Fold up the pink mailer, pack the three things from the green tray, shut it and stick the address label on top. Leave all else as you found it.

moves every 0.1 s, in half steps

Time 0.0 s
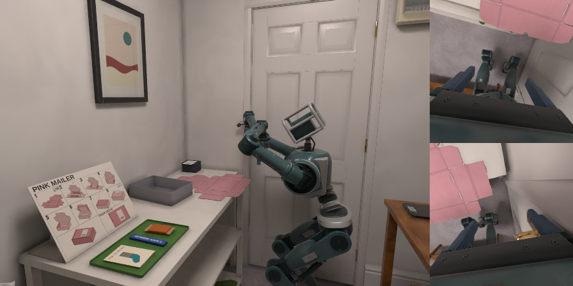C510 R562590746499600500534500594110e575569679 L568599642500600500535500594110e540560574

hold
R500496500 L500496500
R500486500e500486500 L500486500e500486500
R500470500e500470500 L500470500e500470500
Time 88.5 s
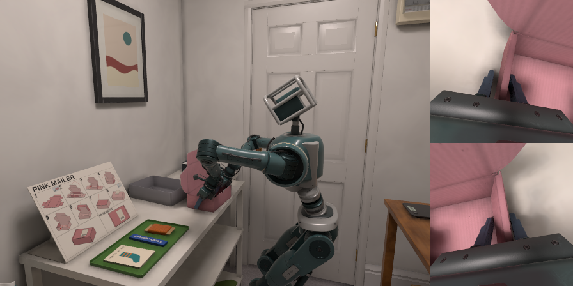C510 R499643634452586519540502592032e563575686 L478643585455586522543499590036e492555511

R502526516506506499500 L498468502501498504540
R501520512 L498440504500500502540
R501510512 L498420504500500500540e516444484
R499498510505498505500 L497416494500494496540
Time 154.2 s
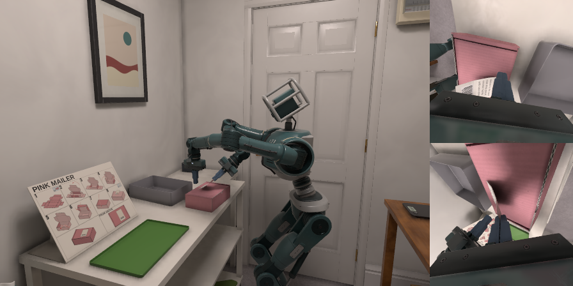C510 R497615606425564484566569469000e520550682 L476617604504600502411502545000e516549542

R515540492 L548530585500496500500e493504554
R509532495 L534538551
R504522499 L518544520
R502514500 L505542505
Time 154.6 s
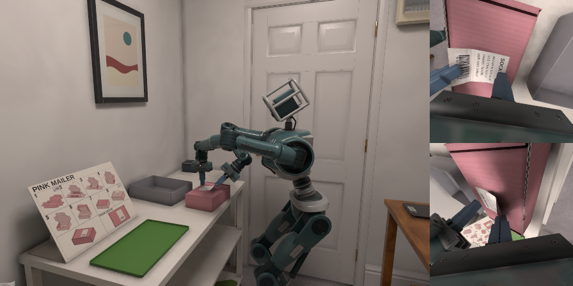C510 R500622605425564483566568469000e519555678 L483625616504600502410502544000e515551550

L502534500
L498518500
L500516500
R500502500
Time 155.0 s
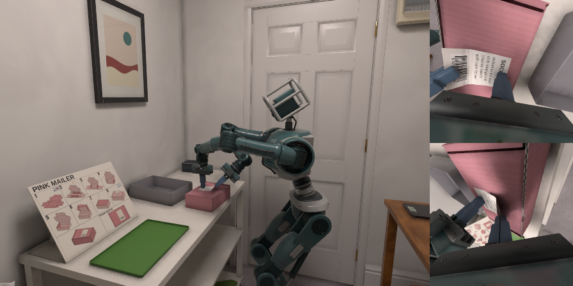C510 R500622605425564484566569469000e518555678 L484628616503600502410502543000e514553550

hold
R500500500500500498520
hold
L500516500500500498500
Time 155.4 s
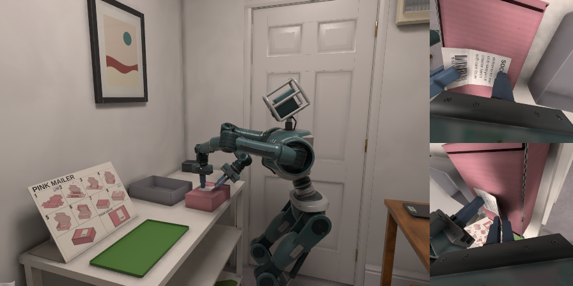C510 R500622605425565483566568469010e518555678 L484628616503600502410502543000e514553550

R498500500500502500500
hold
hold
R498498500
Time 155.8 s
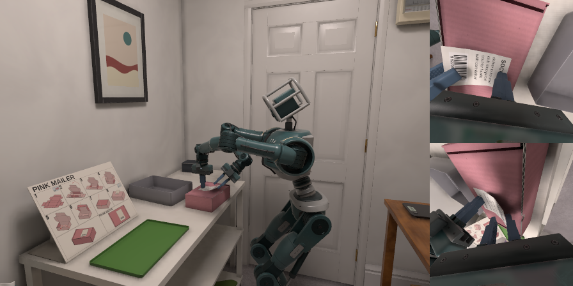C510 R500622605425564484566568468020e518555678 L484628616503600502410502543000e514553551

R504492499
R513484494
R519476490
R523476497499500496500
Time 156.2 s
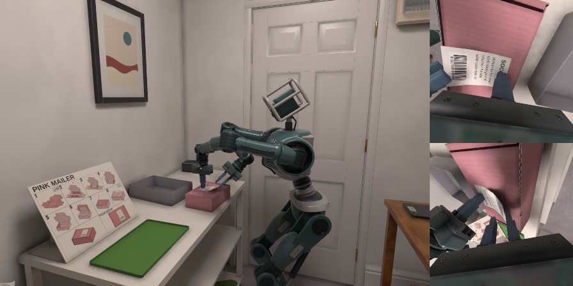C510 R503619604425564484566568468020e519554676 L484628616503600502410502543000e514553551

R527484540498508480500
R532494587497516461500 L500512500
R535498607496520451500e541488626 L500496500
R535498607496520451500e555488628 L504480499
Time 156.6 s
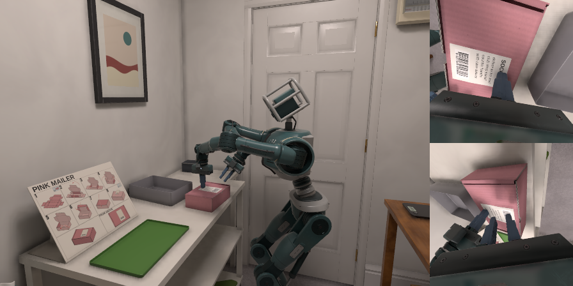C510 R510617619442581489577550460020e524551694 L484628616504600502410503543000e514553551

R529494604495518455500 L528480487
R519490607497518459500 L550496474
R495486604498514468500 L537520480
R473484602499510476500 L513530492
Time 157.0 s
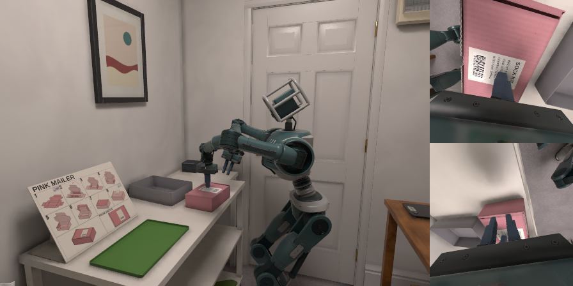C510 R514614641467594492582525449020e540553720 L491627613504600502410502543000e516550545

R463482600498508480500 L502504500
R464482598498508482500 L504478499
R462482598500508482500e554510539 L524478489
R465482590500506484500e539506525 L543496479
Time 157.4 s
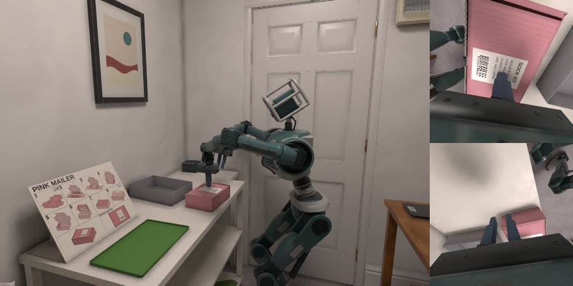C510 R506610663480598491582511443020e555557732 L493625612504600502410503543000e516548543

R479490556501504490500e521502513 L532522484
R494498519 L511532495
L502504500
L504474499
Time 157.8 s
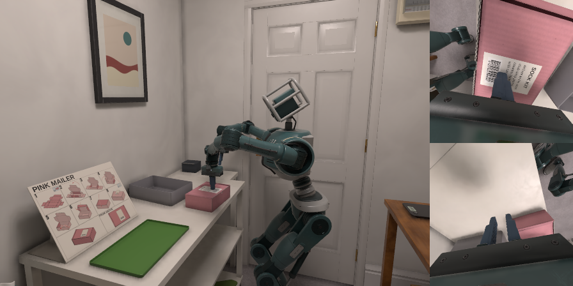C510 R503609670485598492581508442020e557557734 L498628609504600502410503543000e517548540

R500502500500500500500 L524476489e512474483
L543496479
L532522484
L511538493
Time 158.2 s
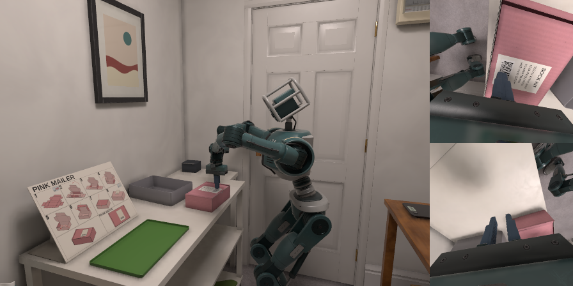C510 R503609670485598492581508442020e557557734 L504627606504600502410502543000e518545537

L502530500
L500516500
R498502500
hold
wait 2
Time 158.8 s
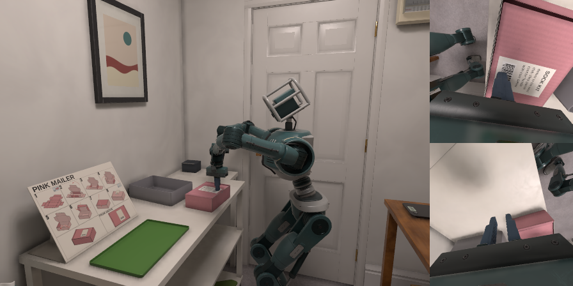C510 R503609670484598492581508442020e557557734 L504629606503600502410502543000e518546537

R496500500
hold
hold
hold
R498500502500500500530 L500502502500500498540
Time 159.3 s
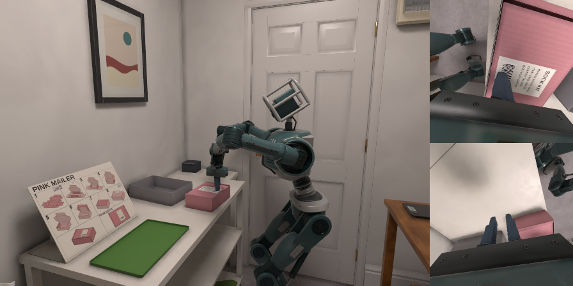C510 R503609670484598492581508442020e557557734 L504629606503600502410502543000e518546537

L498484498500500500540
R498500500 L492452485502506502540
L486426466504516502537
L483440441508540503500
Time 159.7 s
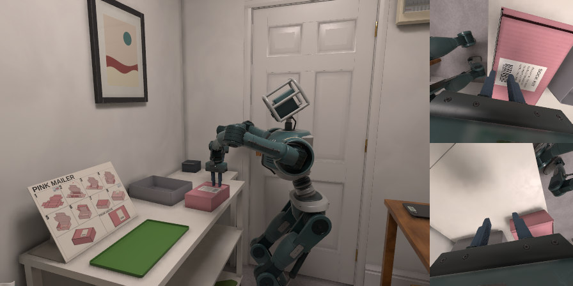C510 R503609670484598492581508442050e557557734 L502619602502600503412501548031e521543531

L481468423512564503500
L480486415513576506500e536524406
L482492415513580508500e541526412
L484492417513580508500e542532421
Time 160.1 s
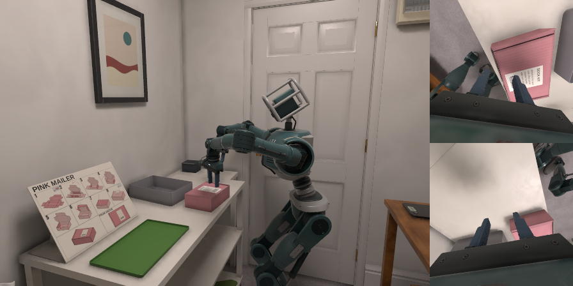C510 R503609670484598492581508442050e557557734 L498614585502599512449491586050e529547511

L484492415513580506500e543534429
L484494415513580506500
L484494417513580508500
L485494424511574507500
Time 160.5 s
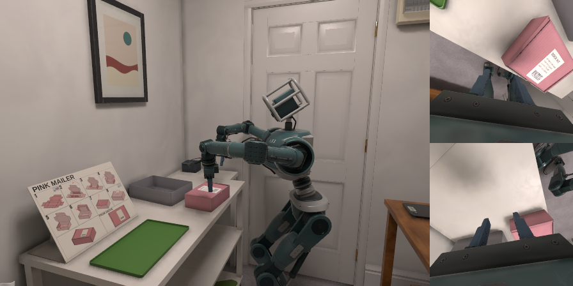C510 R503609670484598492581508442050e557557734 L494613567506598520507479598050e538555497

L488494432511564505500
L491496455507546505500
L497498475504526502500
L499498492
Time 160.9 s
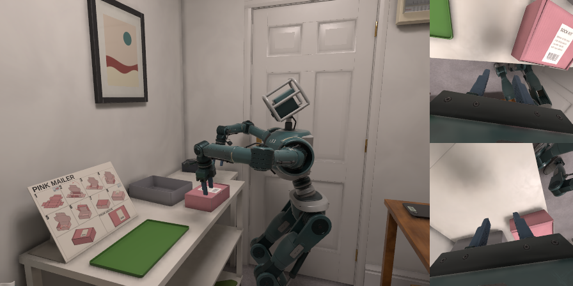C510 R503609670484598492581508442050e557557734 L492611556511597524541474587050e542558492

L498500498500502500500
hold
hold
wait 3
R502500500
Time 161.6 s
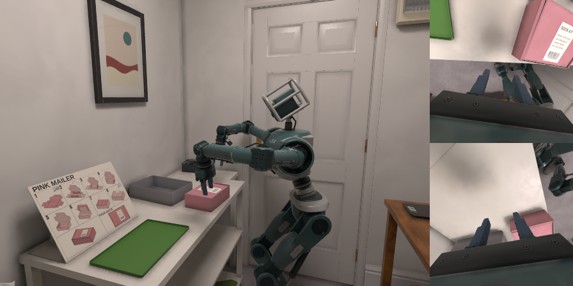C510 R503609670484598492581508442050e557557734 L492611556511597523542474587050e542558493

hold
hold
hold
hold
